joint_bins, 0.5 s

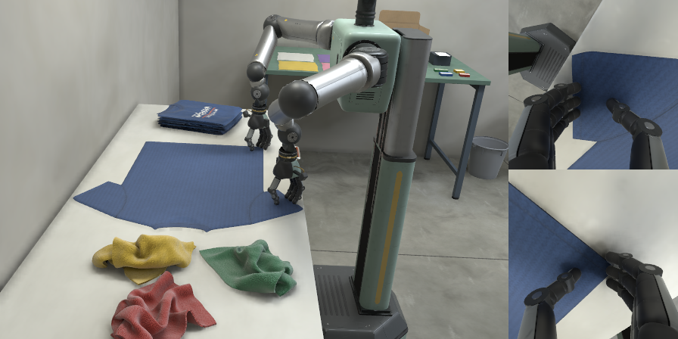R joints 93 47 -125 122 -61 -15 -63, 384 -233 818, 0 -1 -100, -72 -69 0, 37, tips 0 -28 144, 23 27 147, 0 27 146, -23 27 147. L joints 86 53 -122 137 -65 -27 20, 294 234 819, 0 0 -100, 85 52 0, 38, tips 0 29 145, 23 -26 146, 0 -27 146, -23 -27 146. Torso joints 759. Base. Camera 427 1797 1625, -2 -91 -41, -100 0 5

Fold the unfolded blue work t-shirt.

128 126 129 125 128 129 128 49 128 135 128 128 122 128 128 122 128 128 122 128 129 130 128 126 129 130 124 47 128 123 128 128 134 128 128 135 128 128 135 128 128 128 128 128
